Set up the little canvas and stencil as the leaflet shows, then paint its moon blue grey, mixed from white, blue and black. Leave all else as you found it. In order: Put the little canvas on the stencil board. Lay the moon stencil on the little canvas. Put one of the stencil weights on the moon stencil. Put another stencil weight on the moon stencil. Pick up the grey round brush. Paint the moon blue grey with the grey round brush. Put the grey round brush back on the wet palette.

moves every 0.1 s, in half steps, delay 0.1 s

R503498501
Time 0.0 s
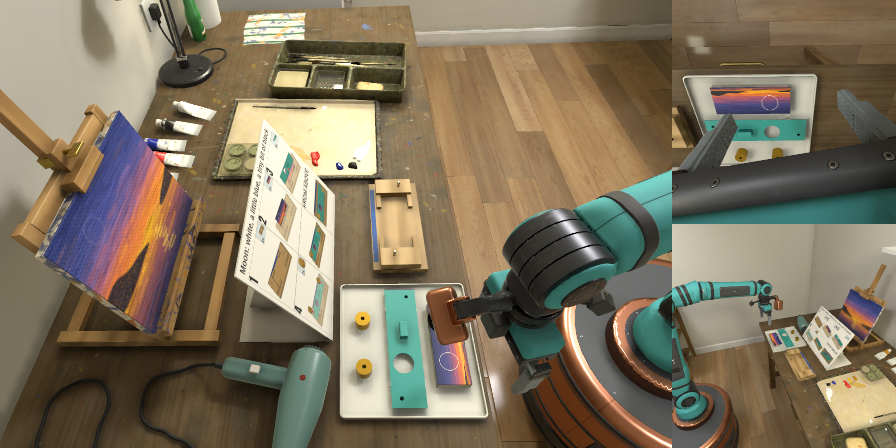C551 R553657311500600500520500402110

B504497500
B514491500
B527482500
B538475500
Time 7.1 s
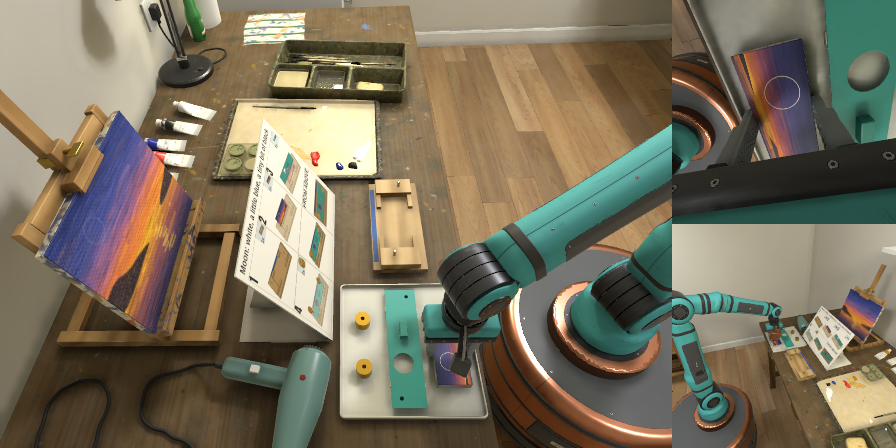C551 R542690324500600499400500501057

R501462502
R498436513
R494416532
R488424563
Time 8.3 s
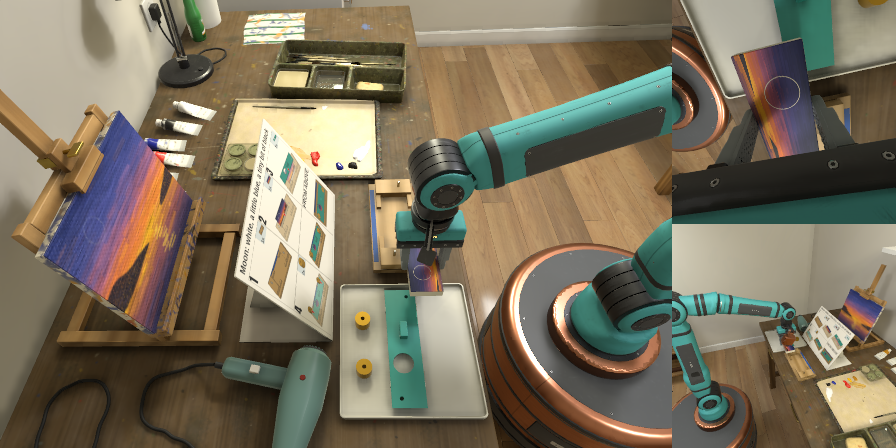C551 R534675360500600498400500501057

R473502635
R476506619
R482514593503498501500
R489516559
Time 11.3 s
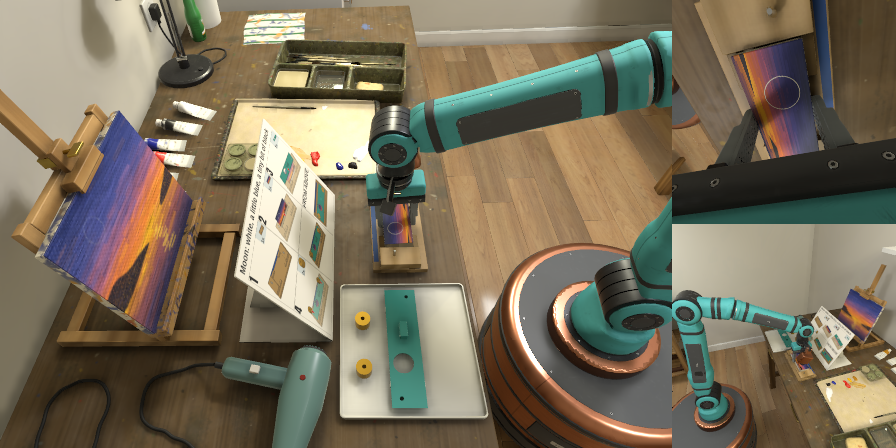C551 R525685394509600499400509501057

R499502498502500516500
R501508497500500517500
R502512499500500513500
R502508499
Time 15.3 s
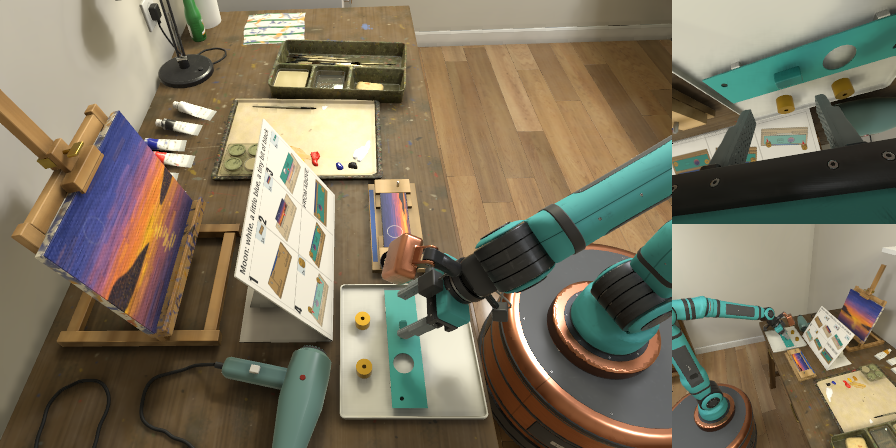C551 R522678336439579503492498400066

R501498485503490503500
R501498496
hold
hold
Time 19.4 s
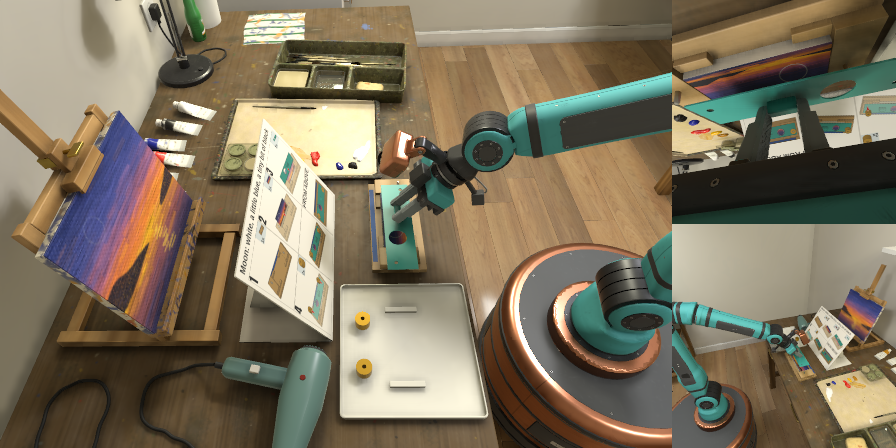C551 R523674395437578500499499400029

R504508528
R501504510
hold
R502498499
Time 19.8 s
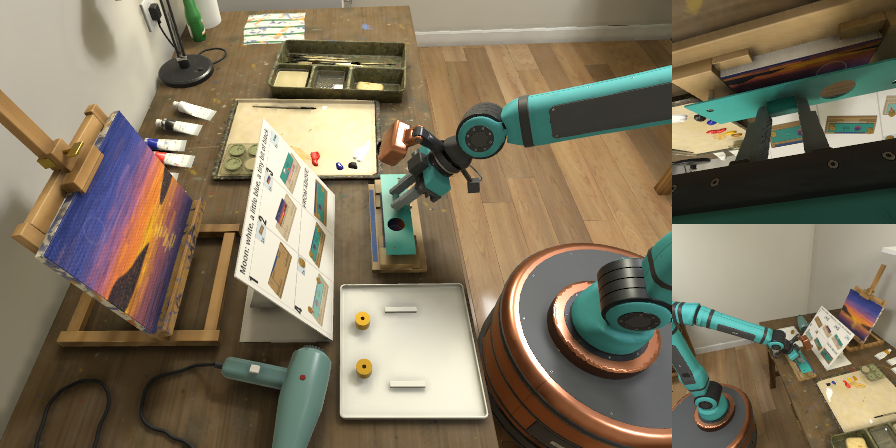C551 R524676402437578500499499400029

hold
hold
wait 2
R501498497
hold
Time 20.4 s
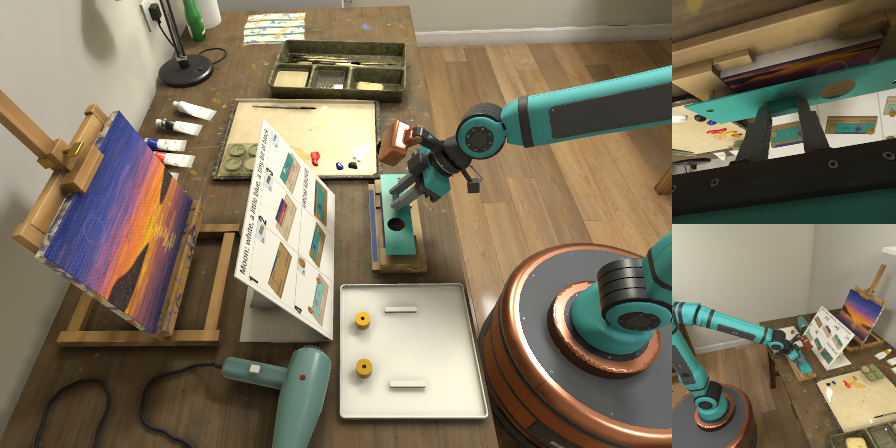C551 R524676402437578501499499400029

hold
hold
R503502501
R501508502
R501516502
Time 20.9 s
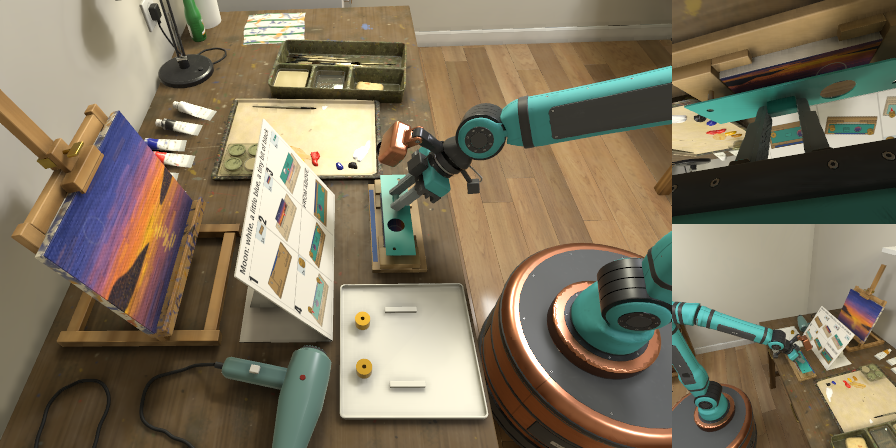C551 R524676402437578501499500400029

R500518500
R502518499
R502518499
R502512499
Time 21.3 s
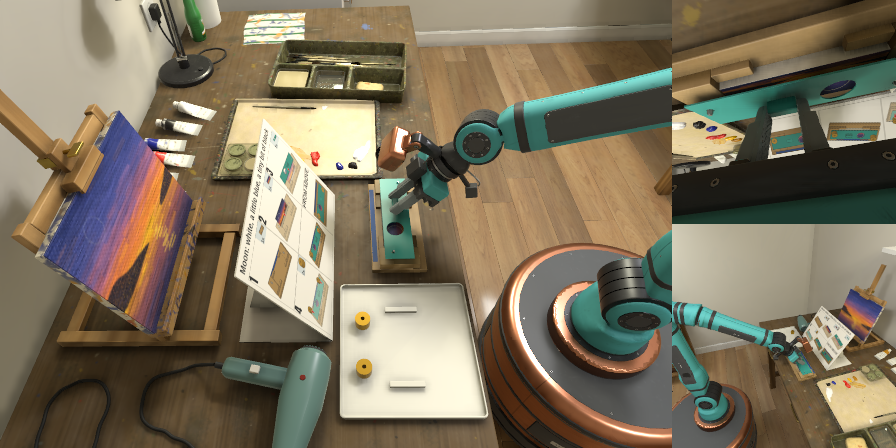C551 R523680402437578500499499400029

hold
hold
hold
R502498499501500502517
hold
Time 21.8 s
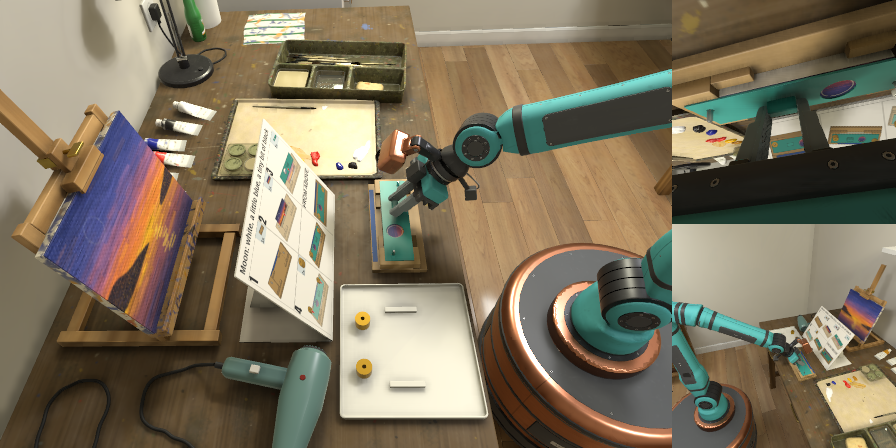C551 R523681402437578501499500400029

hold
R502498499500500500500
R502484499
R502460499
R496446478500498500500
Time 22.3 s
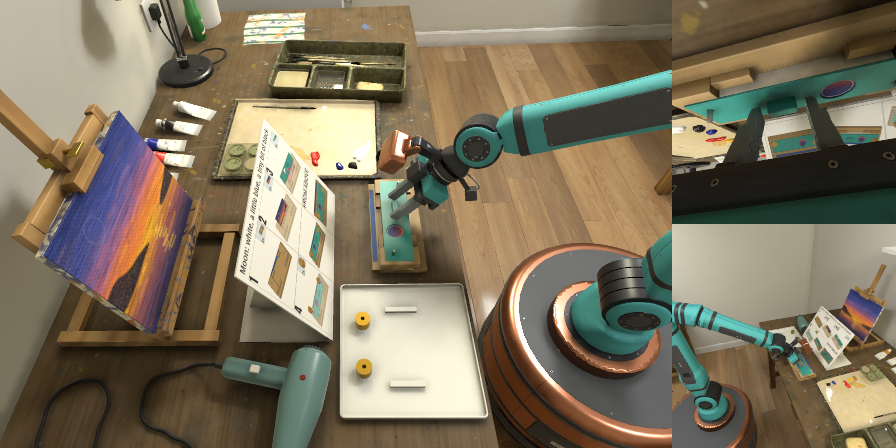C551 R524681402437577501499500400046

R486454441500492500500
R476472402500488500500
R469492382501486502500
R468504373499484503500
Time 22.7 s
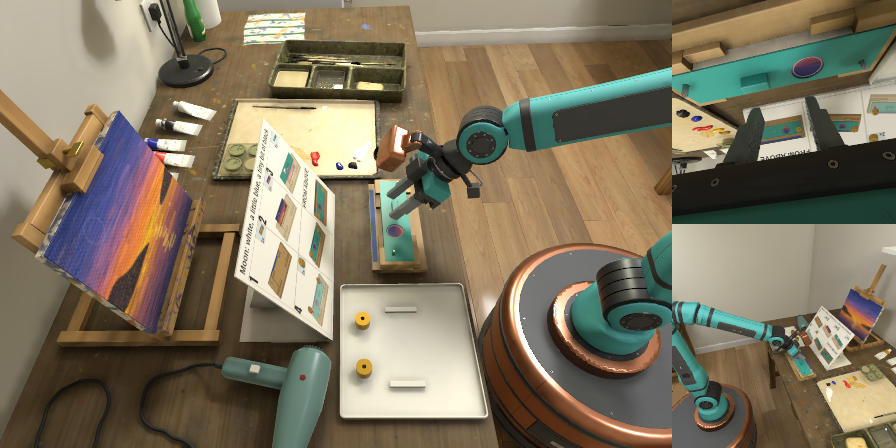C551 R522674396437577499501500400046

R469510371499484503500
R469510369498484501500
R468510367498484501500
R468510367498484501500
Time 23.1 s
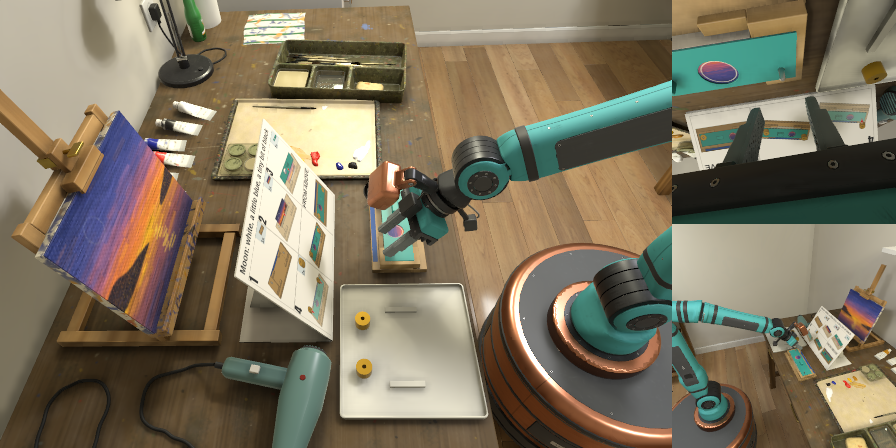C551 R516674371436577493511500401046

R469510369499484503500
R469510369499484503500
R469512369499484503500
R467510370498484501500
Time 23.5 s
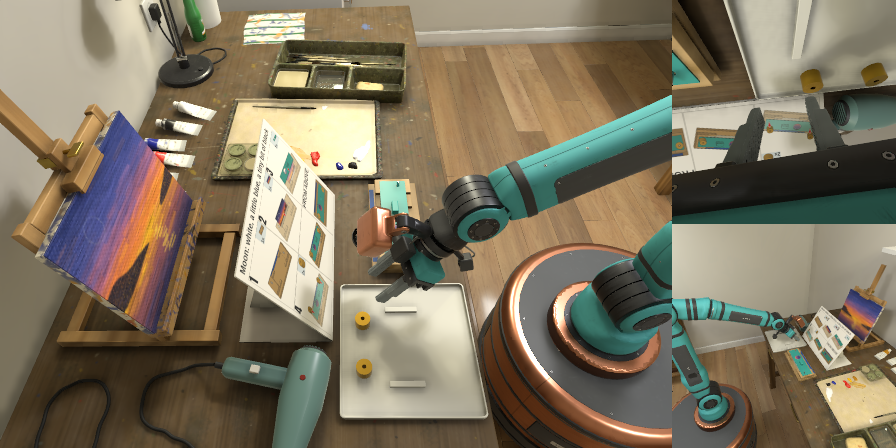C551 R511676350437577488519500402046

R467510370498482501500
R471510383498484501500
R479508404499488503500
R488506434498492501500
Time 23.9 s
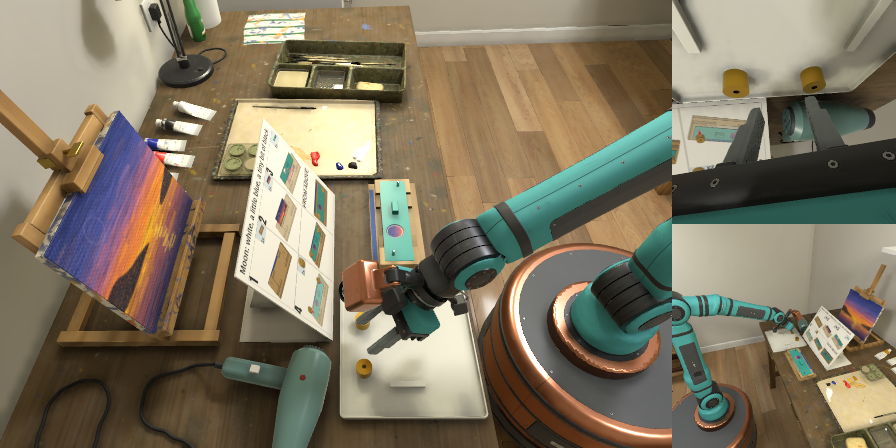C551 R505679325438576481530501405046

R494500466
hold
hold
hold
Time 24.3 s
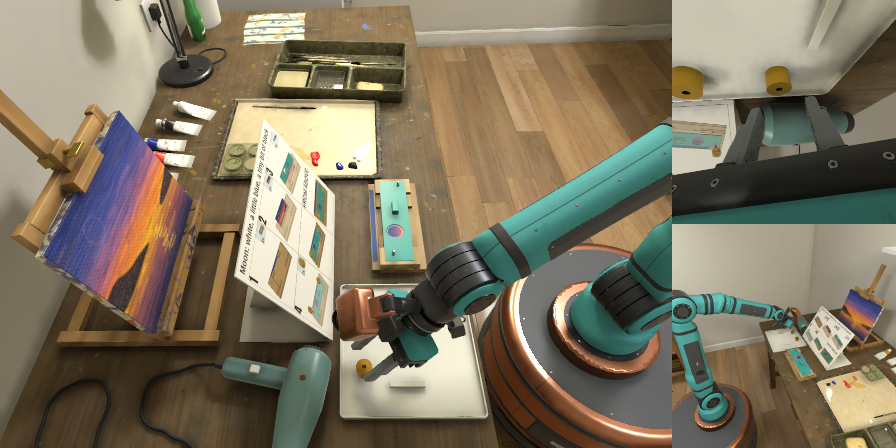C551 R503680316439576479533500406046

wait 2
R501498502
R499498503
hold
R501498502
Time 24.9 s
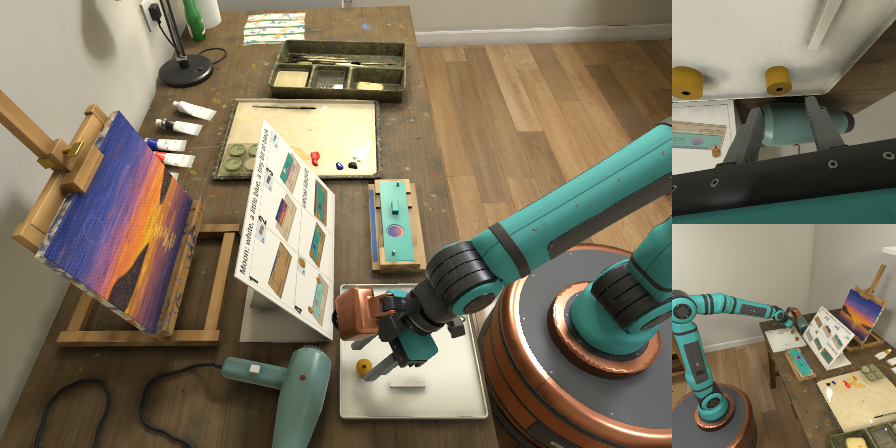C551 R503680316439576478533500406046

hold
hold
R502516499
R500532500
R500544500
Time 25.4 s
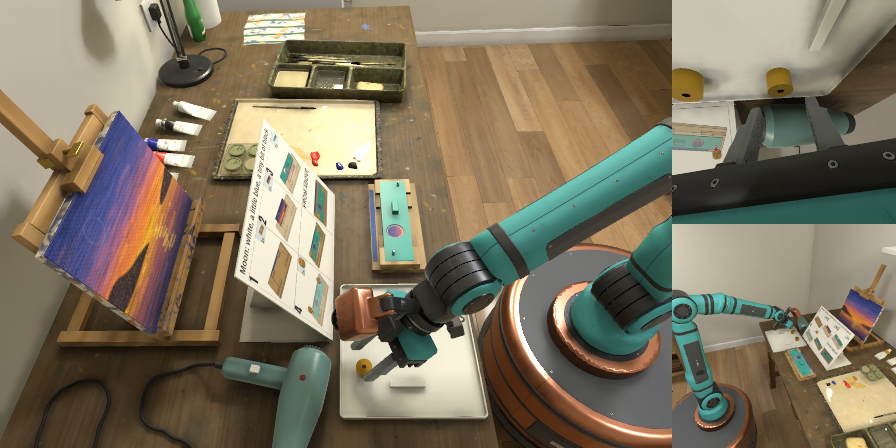C551 R503681316439576478533500406046

R501538502
R503524501
hold
hold
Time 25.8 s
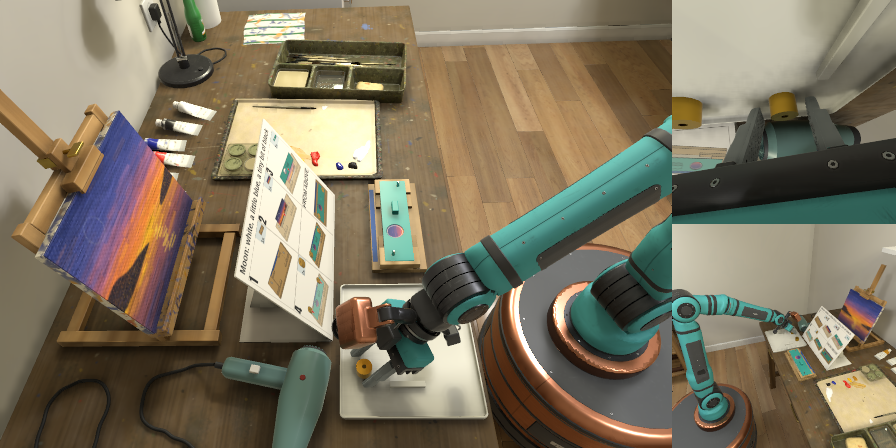C551 R503688316439576478533500406046

hold
R502498499501500502472
hold
hold
hold
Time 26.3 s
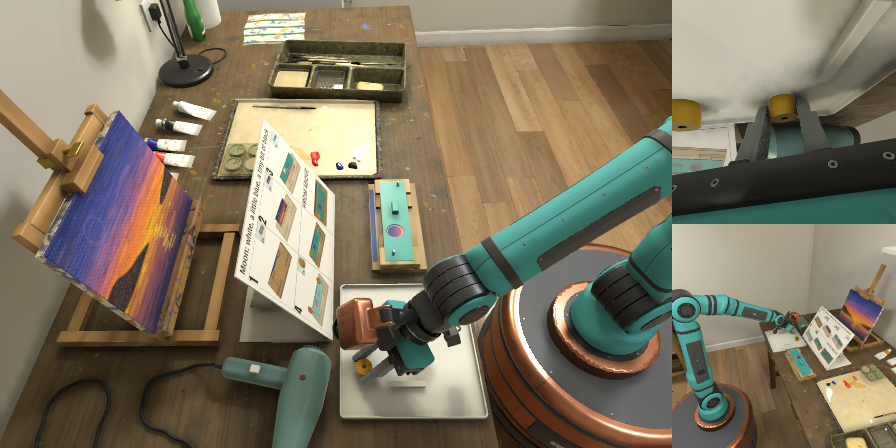C551 R503688316438576479533500406029

R501492502
R501474502500500500492
R501448504
R509422518498502501500
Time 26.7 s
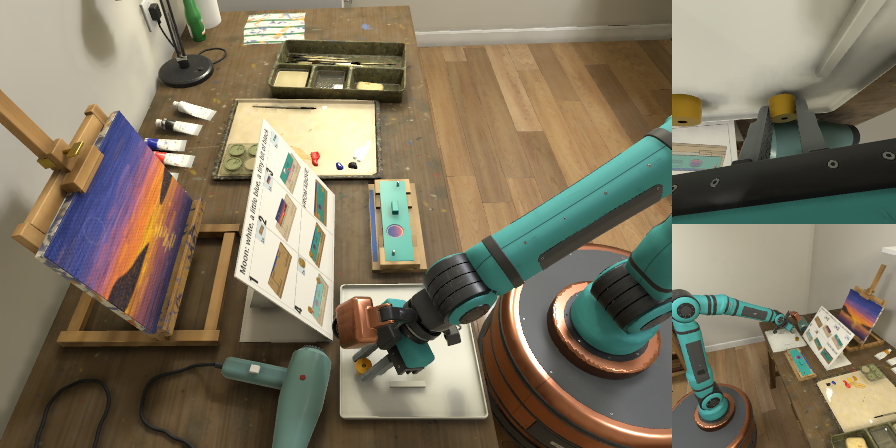C551 R503686316438576479533500406025

R516410541498506501500
R527432577500514500500
R535466606500518500500
R542492625500522500500
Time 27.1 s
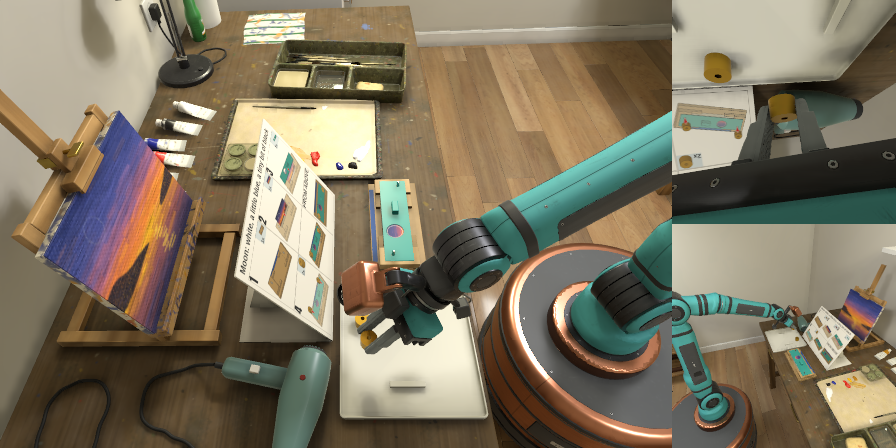C551 R506673325437576481528500404025

R544498631500524500500
R546502632502524499500
R546502632502524499500
R547502634502524499500
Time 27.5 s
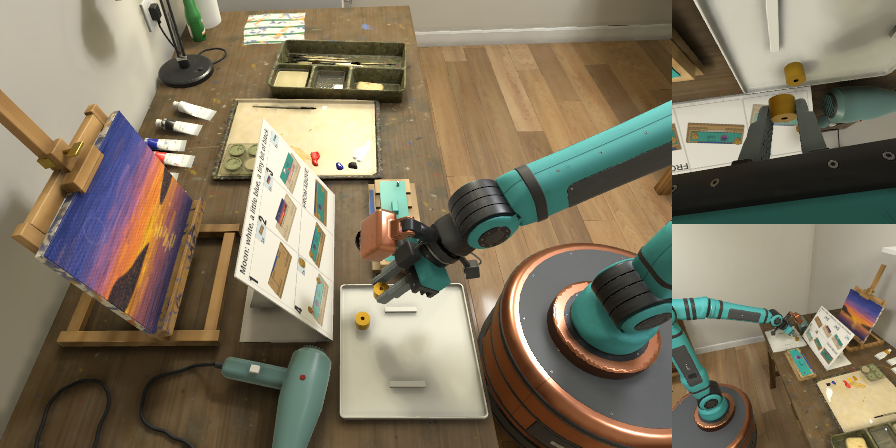C551 R512673345435575488517499401025

R545504628502522499500
R537510606502518499500
R527518575502514499500
R515516542
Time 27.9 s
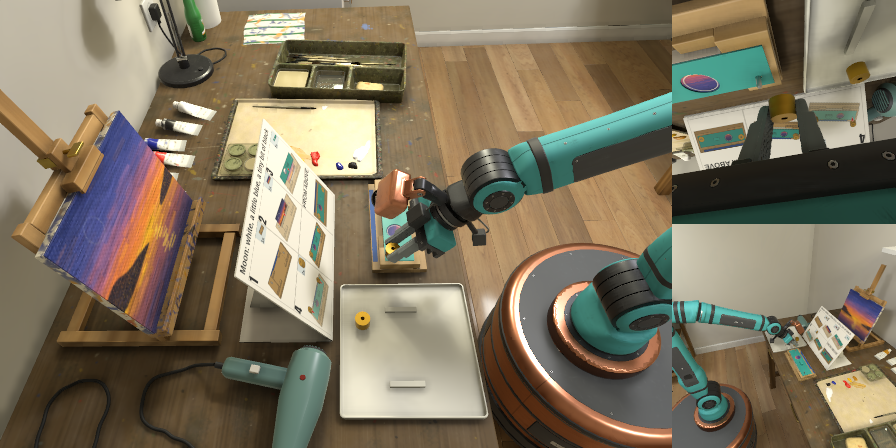C551 R519674369435576497503499400025

R509508518
R504502505
hold
hold
R502504499
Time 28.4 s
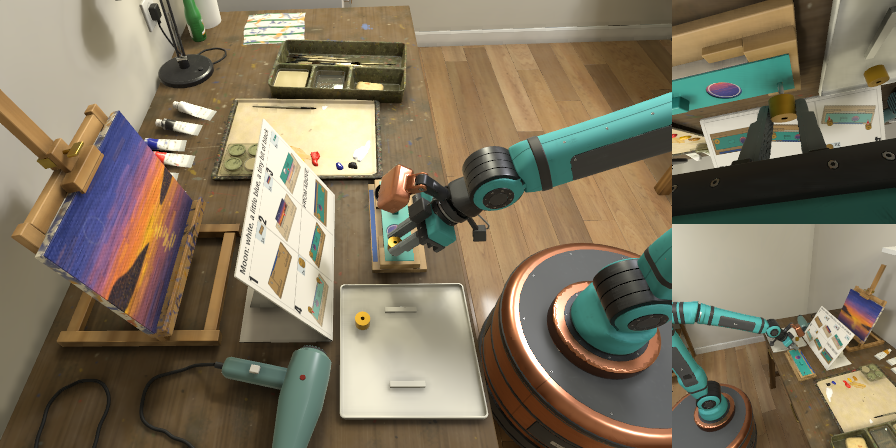C551 R520676373435576500500500400025

R502510499500502500500
R502514499
R500514500
R502516499
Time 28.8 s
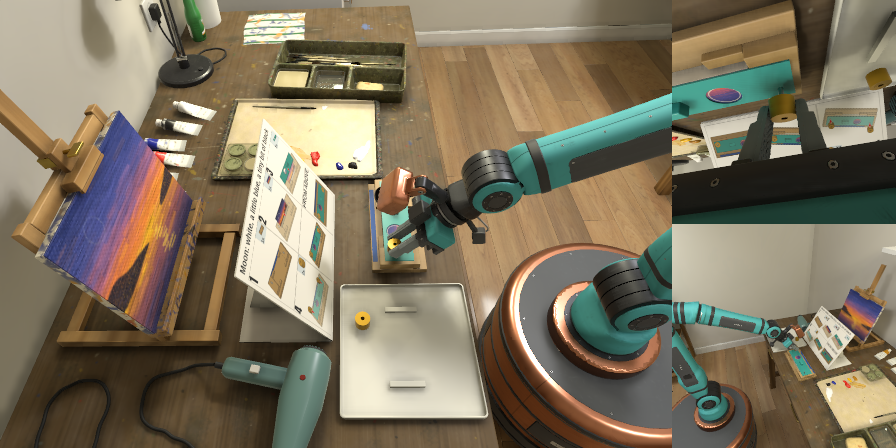C551 R520678373435576500500500400025

R502516499
R503510501
R503504501
hold
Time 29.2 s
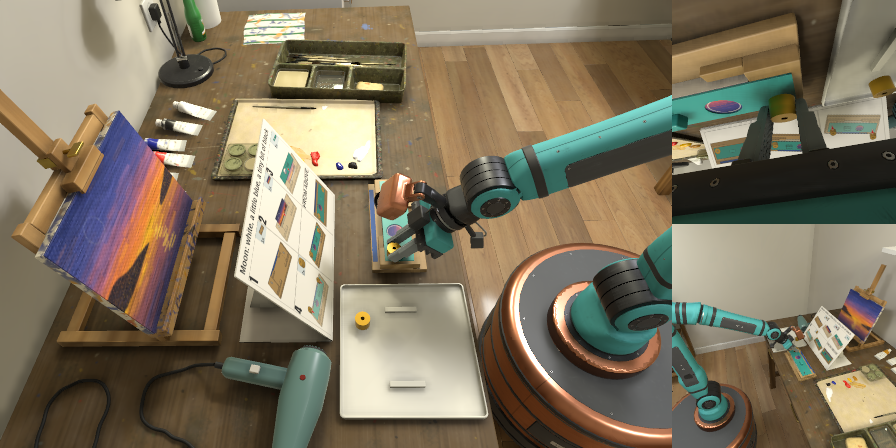C551 R520681373435576500499500400025

hold
R502498499500500500520
hold
hold
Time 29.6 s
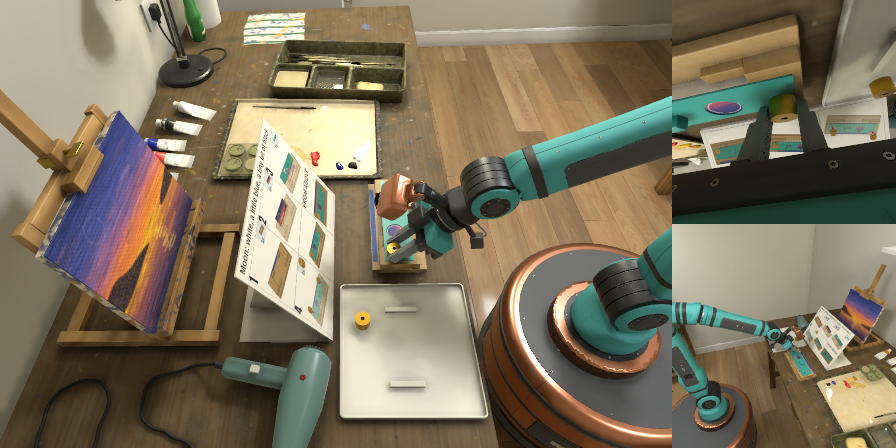C551 R520681373435576500500500400038

hold
R502486499
R502462499
R491452482500496500500
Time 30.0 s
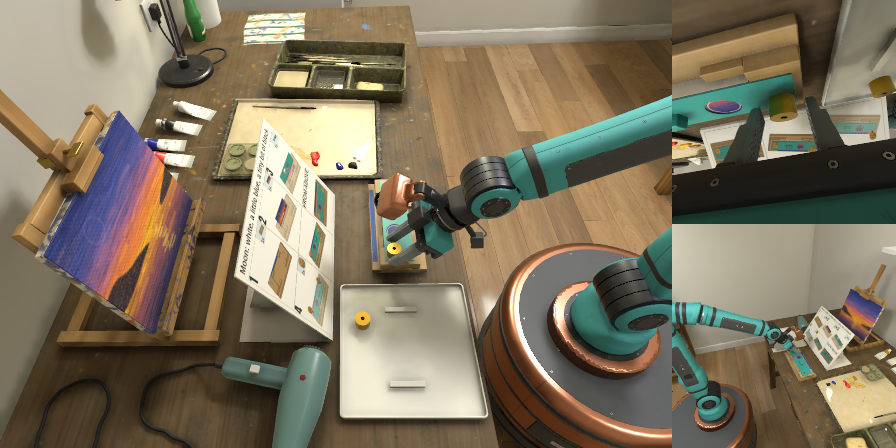C551 R520680373435576500500500400045

R474460450500490500500
R456484418499484498500
R446504400499482498500
R445516392500480500500
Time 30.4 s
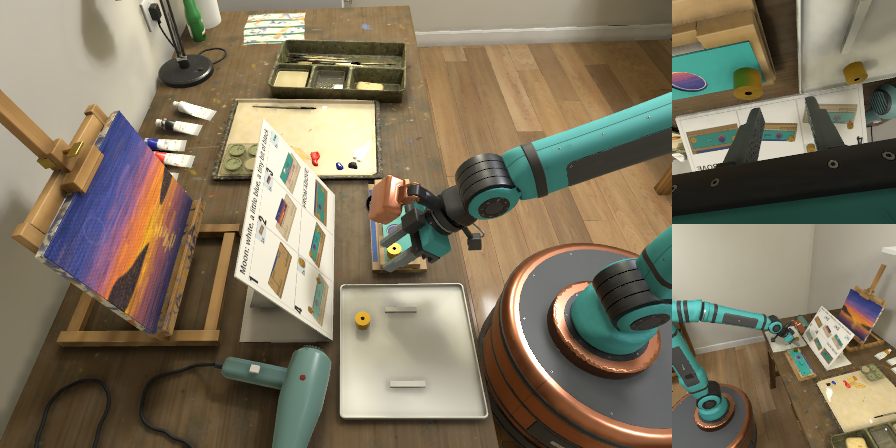C551 R515675363436576496506500400045

R444522388500480500500
R449522397500482500500
R458518417498484501500
R474510444498488501500
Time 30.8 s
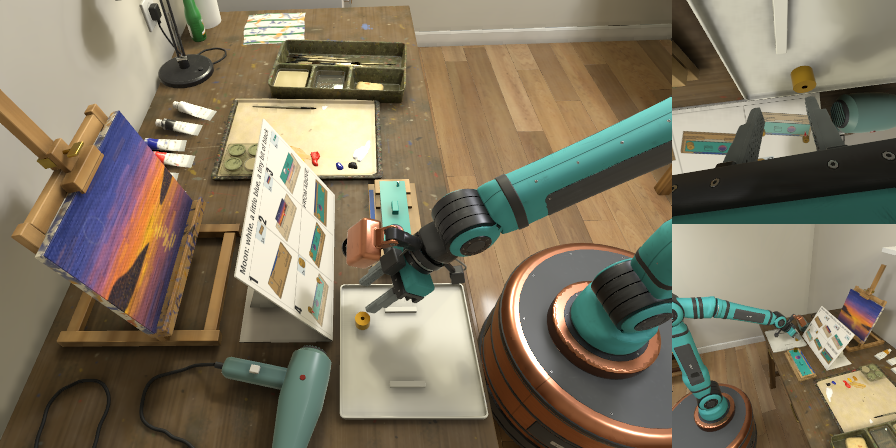C551 R506679344437577490517501401045

R488504472
hold
hold
hold
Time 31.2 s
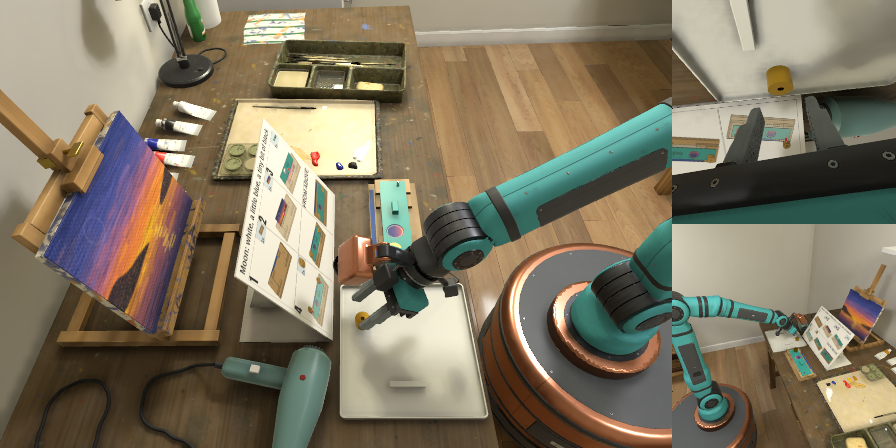C551 R503680339437577487521500402045

R502516499
R499532498
R499544498
R499540498
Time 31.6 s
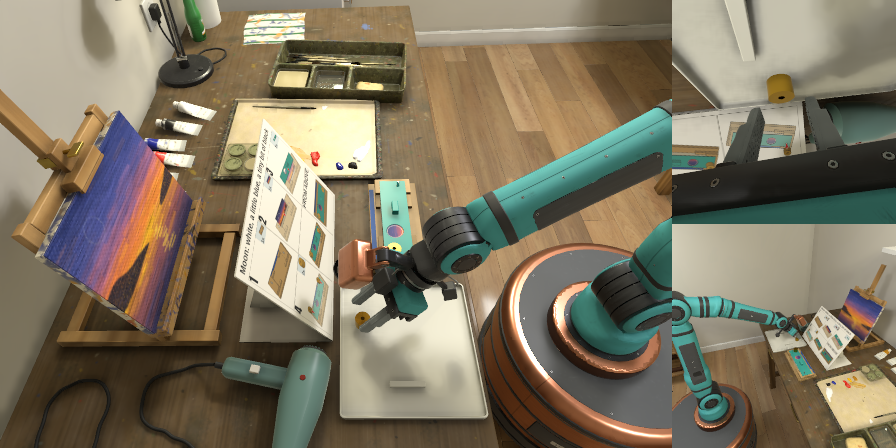C551 R503683339437577487521500402045

R502524499
R503508501
R503500501
hold
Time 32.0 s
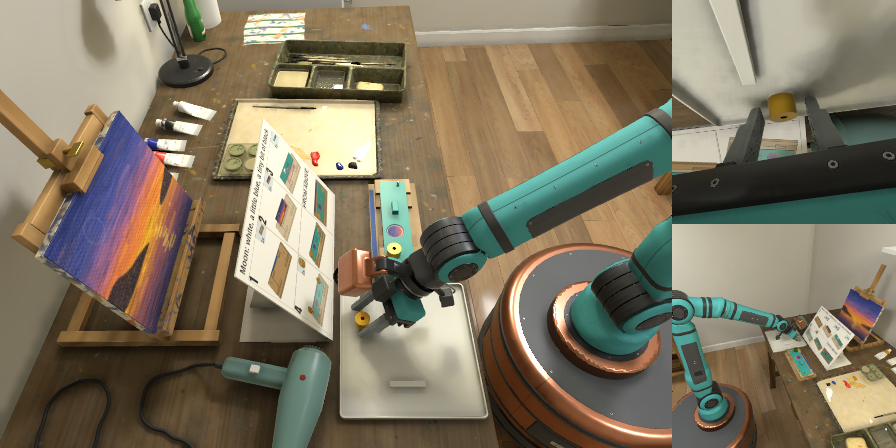C551 R503688339437577486521500402045

hold
R502498499498500501472
hold
hold
hold
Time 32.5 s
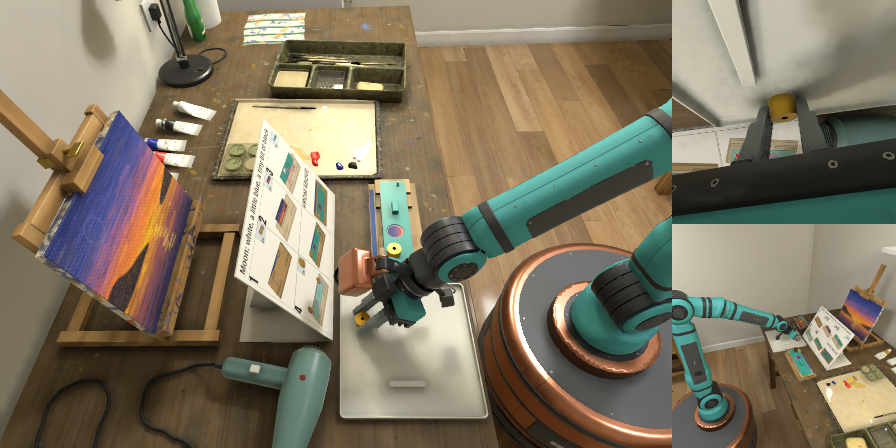C551 R503688339437576486521499402026

R503486501
R503466501
R502436506
R504408511500502500500
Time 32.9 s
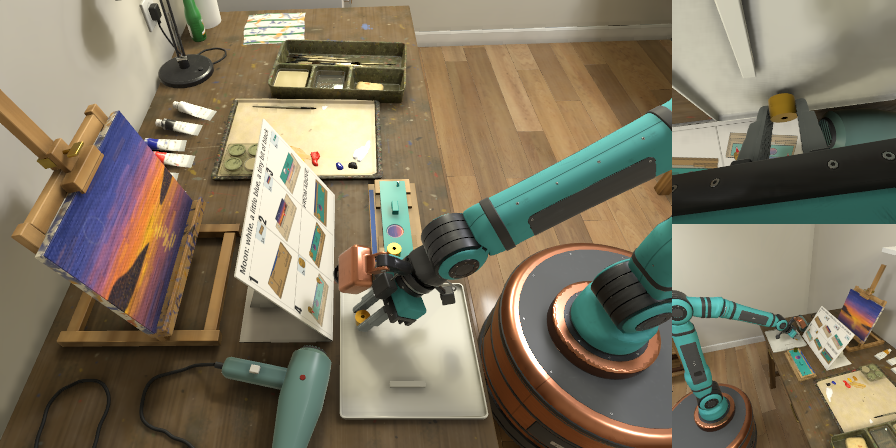C551 R503685339437576486521499402026

R513410536500508500500
R525438572501514502500
R534470603501520502500
R538490620502522499500
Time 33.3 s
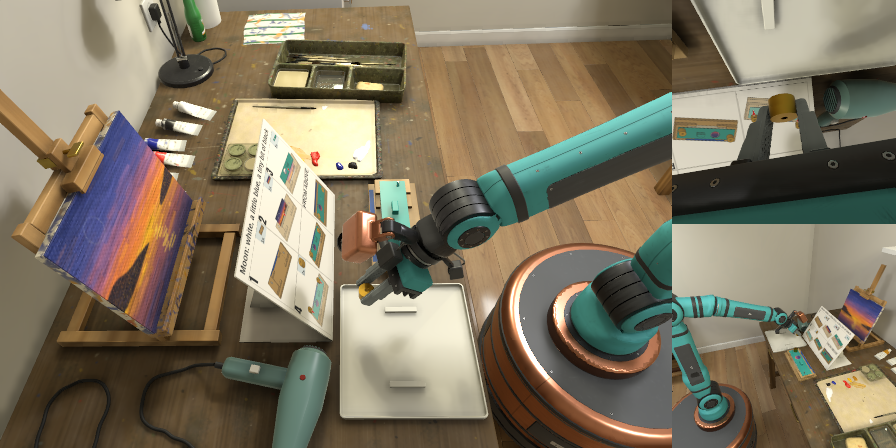C551 R506672347436576489516499401026

R539498624502524499500
R539500624502524499500
R541500623502526499500
R542500625502526499500
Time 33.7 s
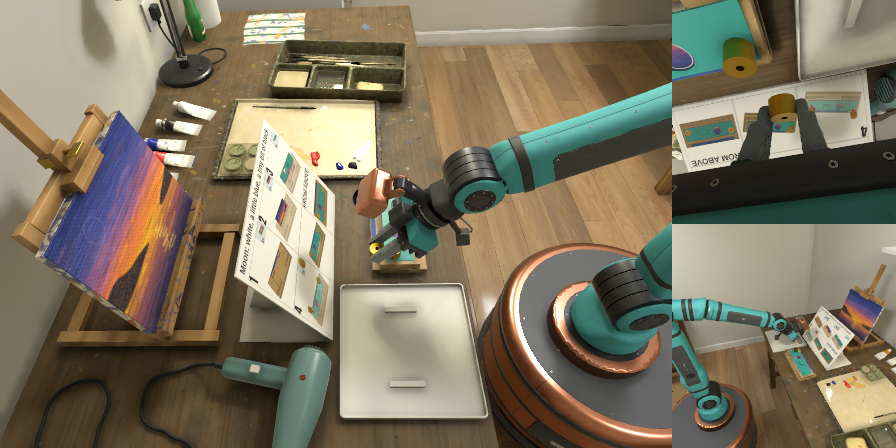C551 R511671366435576497504499400026

R542500625502524499500
R542500625502524499500
R541502623502524499500
R542500625502526499500
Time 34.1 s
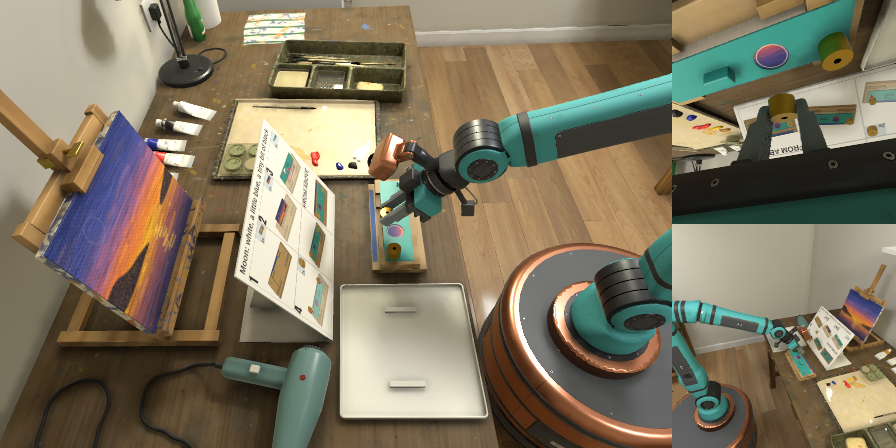C551 R518672391436577508487499401026

R542500625502524499500
R542500625502524499500
R537510606502522499500
R527524575502516499500
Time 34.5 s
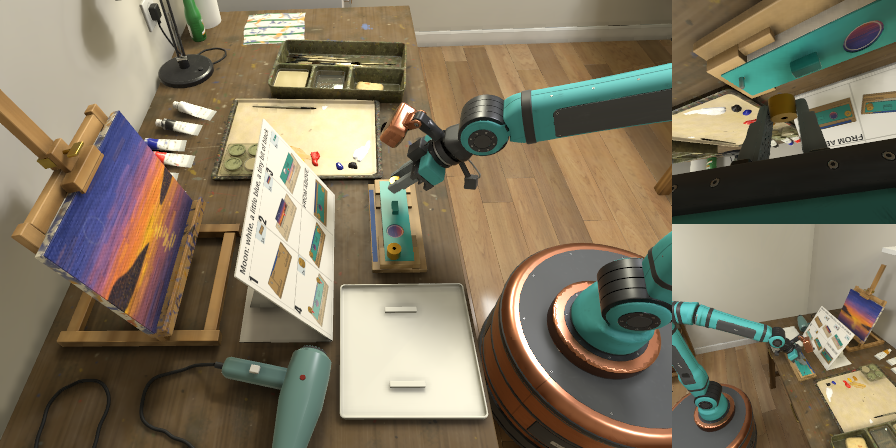C551 R525672414438577517473499404026

R515528543
R507518519502504499500
R504504505
hold
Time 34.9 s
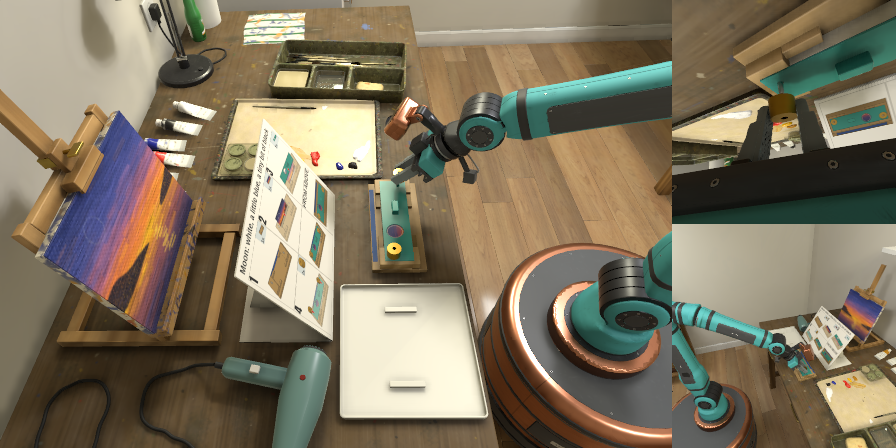C551 R527676421439577521468500405026

hold
R502498499
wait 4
R501504497499500503500
R499508498
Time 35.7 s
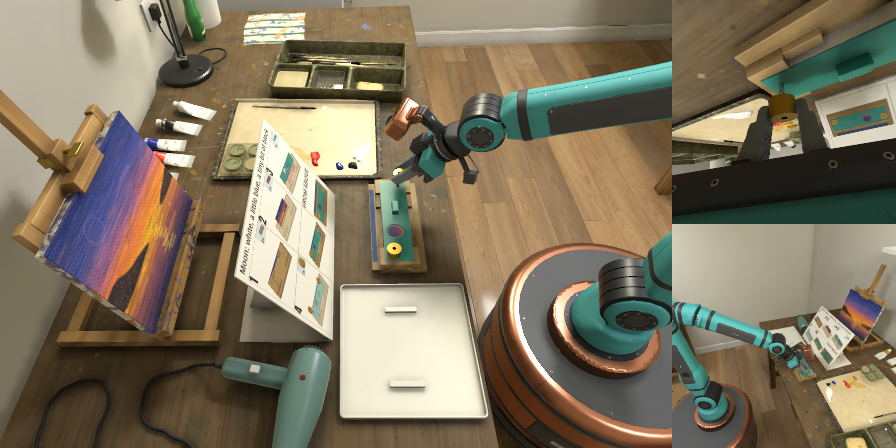C551 R527676421439577521467500405026

R499514498
R501514497
R502516499
R502516499
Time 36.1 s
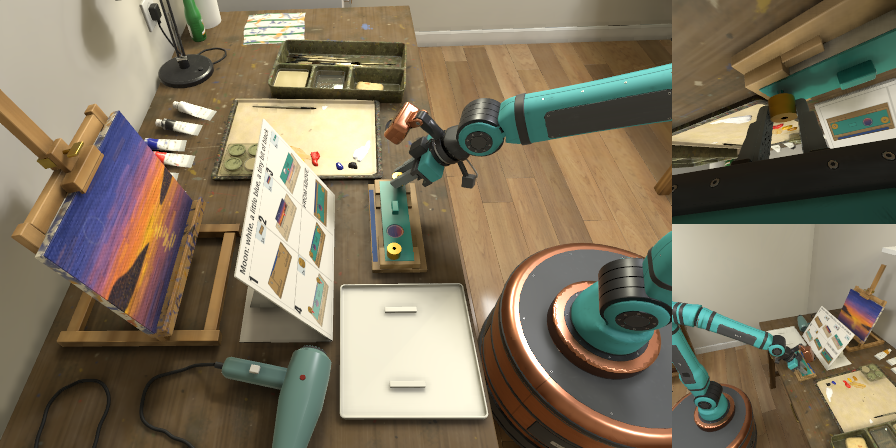C551 R527679421439576521467499405026

R502512499
hold
hold
R502498499500500500519
